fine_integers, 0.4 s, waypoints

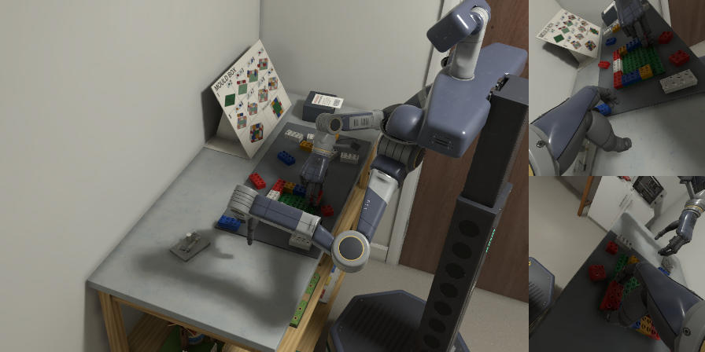R 361 110 40, 0 1 -100, -18 98 1, 58, tips 15 10 124, 24 82 125, 6 82 125, -10 43 56, -22 41 51. L 411 403 79, 0 1 -100, -50 87 1, 72, tips 14 -3 124, 24 -90 125, 6 -90 126, -10 -40 66, -21 -39 59. Base. Camera -300 1441 1269, 43 -66 -62, -83 -56 3
36120,10965,3965,2913,-31276,-209,5759,1504,968,12431,2351,8220,12542,594,8234,12534,-1000,4345,5564,-2183,4148,5079,41103,40277,7931,8067,-30334,-107,7180,1444,-308,12424,2386,-8950,12514,624,-9026,12583,-985,-4011,6600,-2118,-3948,5915,0,0,0

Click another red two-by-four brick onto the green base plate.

36111,10899,4129,2924,-31269,-146,6155,1478,711,12441,2355,8469,12559,604,8489,12561,-1013,4373,5548,-2142,4148,5075,41129,40245,7940,8064,-30334,-115,7160,1447,-340,12427,2392,-8956,12511,629,-9011,12583,-988,-3998,6520,-2094,-3939,5920,-5,-9,-6
